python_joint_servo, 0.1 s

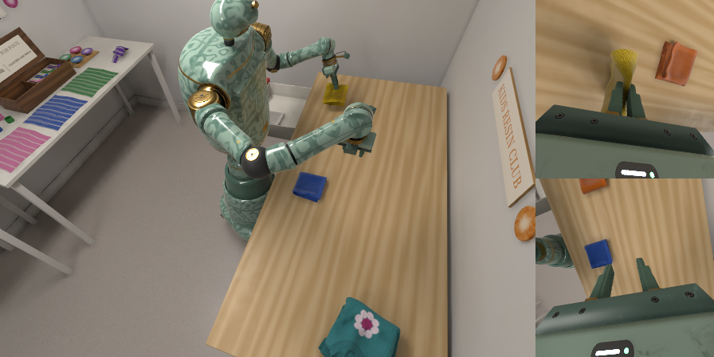R joints 94 40 -74 79 -115 111 99, 549 -195 1155, 3 34 -94, 100 -8 1, 40. L joints -5 36 25 117 91 -114 40, 381 431 940, 38 -17 -91, -1 -98 19, 9. Torso joints 389. Base. Camera 562 -883 1894, -27 54 -80, 94 34 -8
right.servo_j([1.646, 0.691, -1.288, 1.384, -2.013, 1.940, 1.737])
right.gripper.move(0.040)
left.servo_j([-0.090, 0.631, 0.434, 2.035, 1.581, -1.997, 0.697])
left.gripper.move(0.009)
torso.move(0.389)
base.move(0.000, 0.000, 0.000)

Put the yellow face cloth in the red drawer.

right.servo_j([1.644, 0.692, -1.288, 1.386, -2.014, 1.938, 1.738])
left.servo_j([-0.242, 0.591, 0.558, 2.135, 1.639, -2.008, 0.678])
left.gripper.move(0.005)
